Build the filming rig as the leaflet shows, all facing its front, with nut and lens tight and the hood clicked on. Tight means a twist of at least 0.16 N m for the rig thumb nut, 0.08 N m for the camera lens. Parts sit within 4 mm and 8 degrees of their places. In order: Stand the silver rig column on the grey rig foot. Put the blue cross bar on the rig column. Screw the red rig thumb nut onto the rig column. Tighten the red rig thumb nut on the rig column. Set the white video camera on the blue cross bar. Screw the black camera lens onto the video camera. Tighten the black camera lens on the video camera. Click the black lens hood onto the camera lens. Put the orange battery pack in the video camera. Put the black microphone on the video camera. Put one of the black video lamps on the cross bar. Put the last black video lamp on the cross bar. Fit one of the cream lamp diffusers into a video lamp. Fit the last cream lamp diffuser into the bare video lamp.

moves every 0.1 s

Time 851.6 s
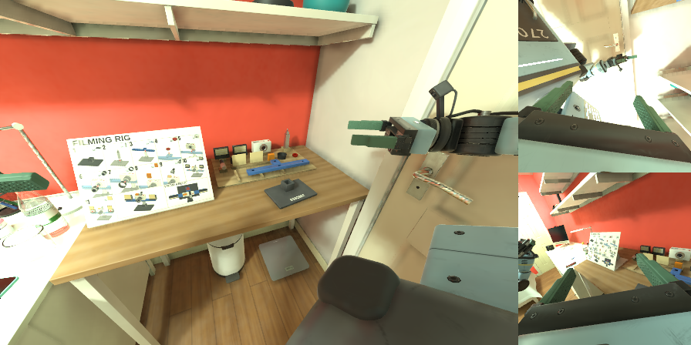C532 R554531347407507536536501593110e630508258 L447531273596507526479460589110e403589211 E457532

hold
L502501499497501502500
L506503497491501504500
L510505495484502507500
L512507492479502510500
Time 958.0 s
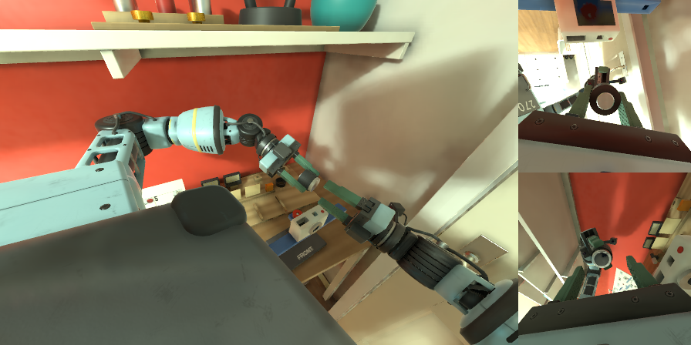C539 R540574325430488570512595528076e605570215 L534575331573540445568461562045e418550346 E551539

R485494514
R485496514500501501500
R487496514
R488497512
R491498509
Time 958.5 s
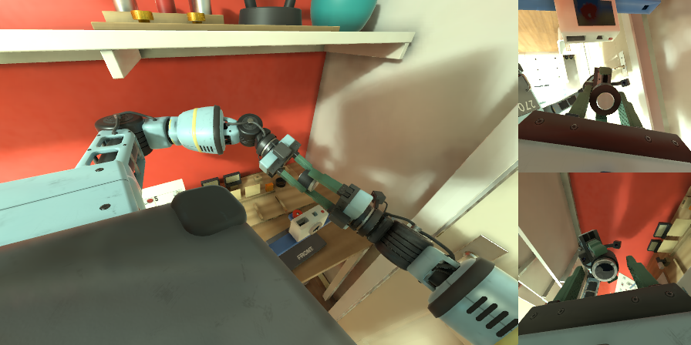C539 R533572332431487571511595529076e599571223 L534575331573540445568461562045e418550346 E551539

R495499505
R498500502
hold
R500500500
R500500500500500500460
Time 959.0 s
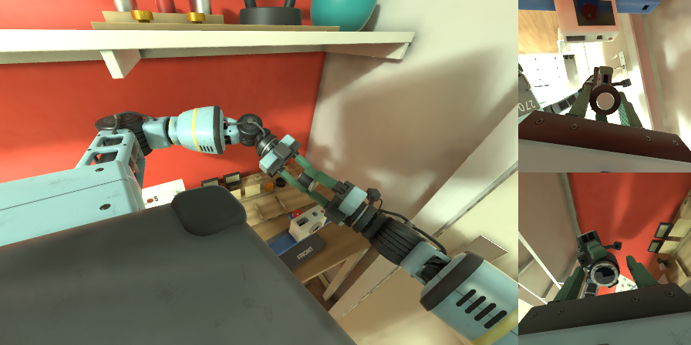C539 R531572334431487571512595529076e598571224 L534575331573540445568460562045e418550346 E551539

R500500500500500500460
R500500500500500500460
R500500500500500500460
R500500500500500500490
R500500500500500500490
R500500500500500500490
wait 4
L500500500500500500521
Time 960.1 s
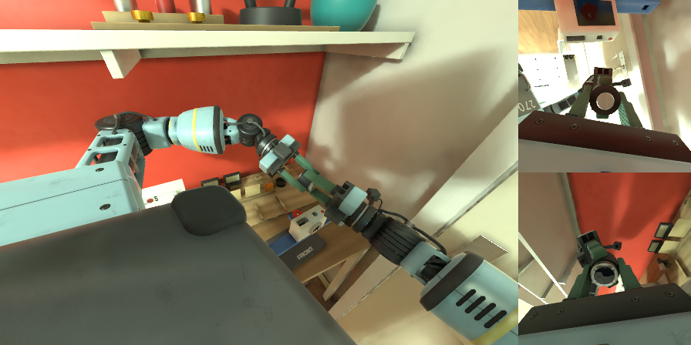C539 R531572334431487571511595529045e598571224 L534575331573540445568460562045e418550346 E551539

hold
hold
hold
L496499504
L489498511
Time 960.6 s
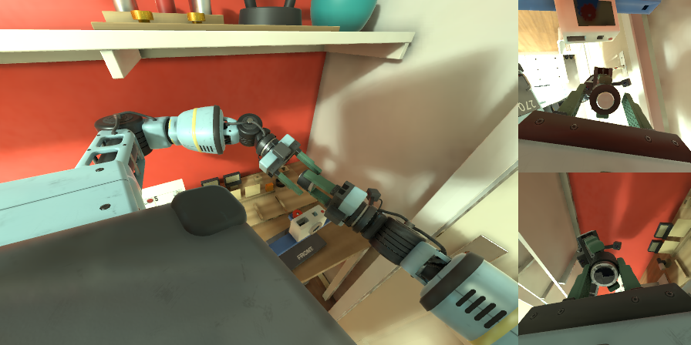C539 R531572334431487571512595528045e598571224 L533575332573540445568460562066e417549346 E551539

R499499500 L484497516
L481497518
L480503520500501502500
L480512522500503507500
R503503497501501498500 L484527525502505513500
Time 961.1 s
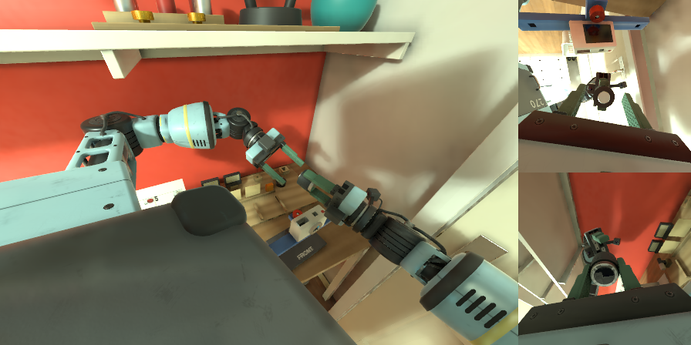C539 R531572334431487571512595529045e598571224 L523576342570543444571464561066e413549344 E551539

R506508491502502495500 L491543527504506519500
R511515483503502492500 L498552529506505524500
R516522476504503490500 L503553531509505526500e543505518
R519530472505504489500 L504544530510504524500e544502516
R520536470505505489500 L504530524510503520500
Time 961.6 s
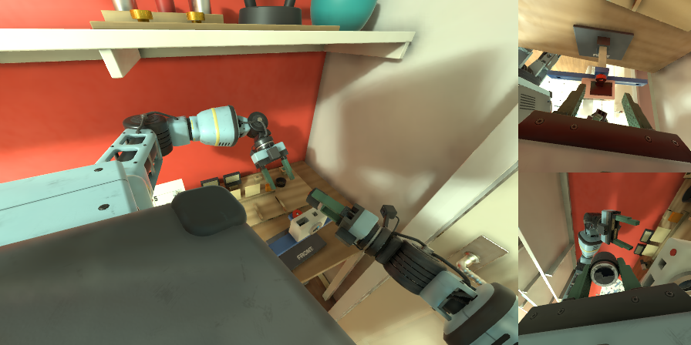C539 R538582324434493574528590533045e604576212 L521601358540573445586490550066e431552351 E551539

R521539470506505490500 L502518517508502515500
R520543473506505491500 L501510511505501509500
R517543479506506490500 L501505506503500504500
R513540486506507490500
R507534495506507492500
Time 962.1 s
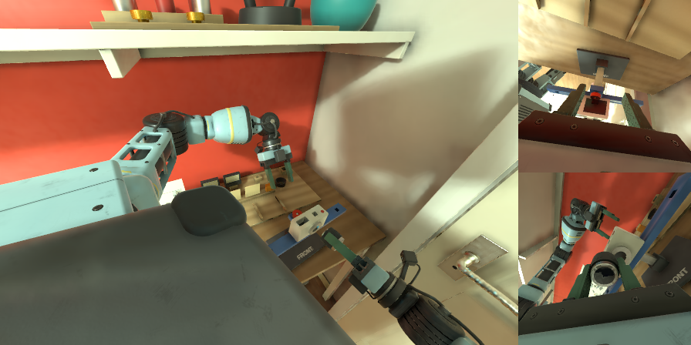C539 R548605311442497581549578538045e603592194 L522606363527583451588500548066e439552354 E551539

R501525505505505495500
R496513510503503497500
R495505509e494503508
R497501505
R499499502
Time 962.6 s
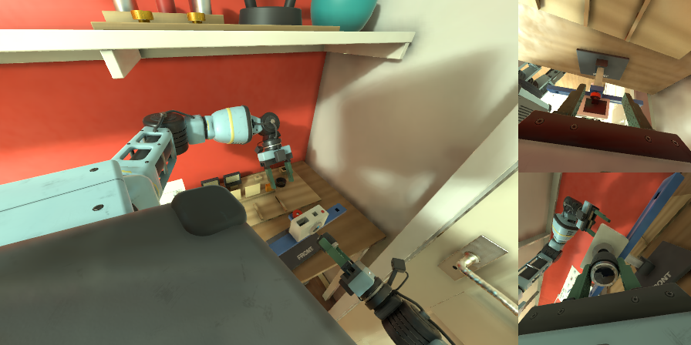C539 R547612314446496584555574539045e598599196 L522606364527583451588500548066e440552354 E551539

L500501500500500501500
L500500500
R500500500
hold
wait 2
R500499501500501500500
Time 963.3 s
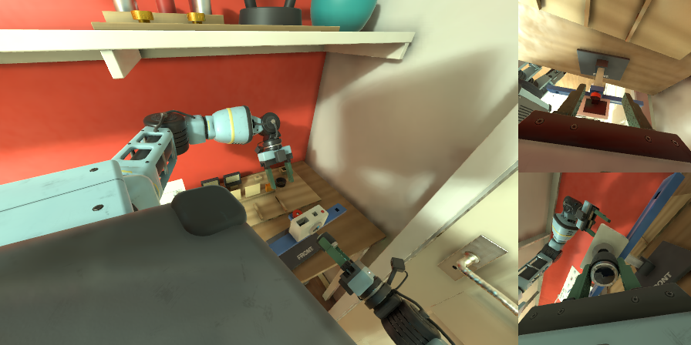C539 R547612314446496584555574539045e598599196 L522607364527583451588500548066e440552354 E551539

R500498502501502500500
R500497503
R501498503501502501500
R500498503
R498499503
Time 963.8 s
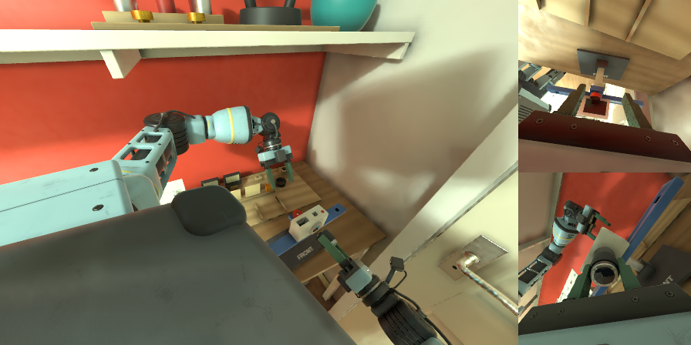C539 R547611316449495586556574538045e596601196 L522607364527583451588500548066e440552354 E551539

R498499504
R498500504
R498500504
R498500503
R498500503
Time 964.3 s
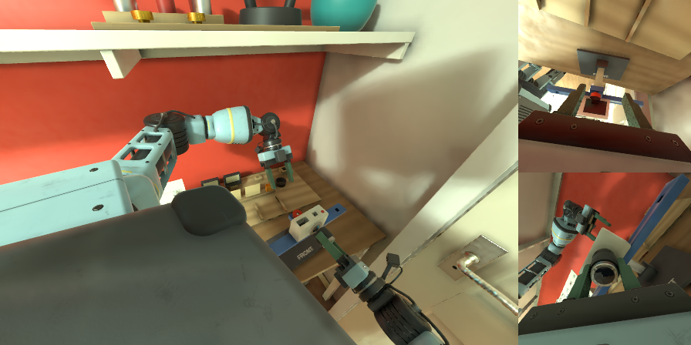C539 R546611318449495586556574538045e595601198 L522607364527583451588500548066e440552354 E551539

R497499504
R497499504
hold
R499500502
R499500502
